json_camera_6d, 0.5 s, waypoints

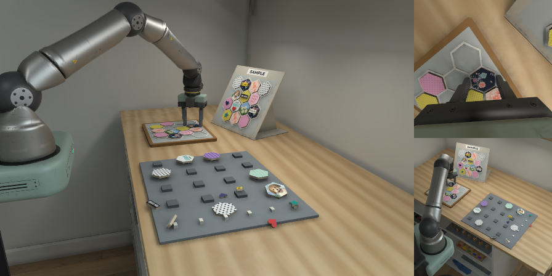R -58 -60 1378, 0 95 32, 97 7 -22, 56. Camera 1230, 0 -95 -32
{"arm": {"position": [-0.058, -0.060, 1.378], "rotation": [0.233, -0.307, 0.923, 0.973, 0.074, -0.221], "gripper": 0.056}}

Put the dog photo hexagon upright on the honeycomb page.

{"arm": {"position": [-0.044, -0.087, 1.329], "rotation": [0.215, -0.322, 0.922, 0.977, 0.077, -0.201], "gripper": 0.062}}
